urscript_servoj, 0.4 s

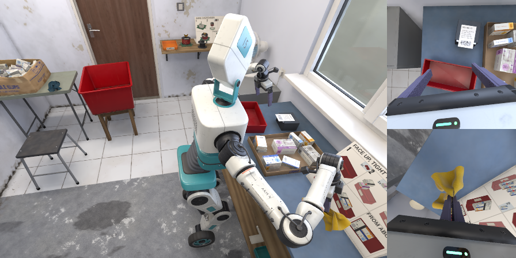R joints 67 71 -59 117 -113 101 -92, 449 -412 140, 23 -26 -94, 76 65 1, 3. L joints 65 59 -40 118 -107 112 56, 462 321 208, 31 6 -95, 19 -98 0, 128. Torso joints 335. Base. Camera -185 -707 955, 12 72 -68, 99 -15 1
servoj([1.1635, 1.2472, -1.0213, 2.0354, -1.9781, 1.7660, -1.6038]) # right
rq_move(248) # right
servoj([1.1266, 1.0230, -0.6907, 2.0516, -1.8698, 1.9500, 0.9851]) # left
rq_move(0) # left
set_torso([0.335])
set_base([0.000, 0.000, 0.0000])

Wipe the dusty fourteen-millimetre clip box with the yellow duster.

servoj([1.2319, 1.0529, -1.0868, 2.1282, -1.9849, 1.8200, -1.5841]) # right
rq_move(253) # right
servoj([1.1288, 1.0224, -0.6898, 2.0507, -1.8682, 1.9518, 0.9848]) # left
set_torso([0.334])
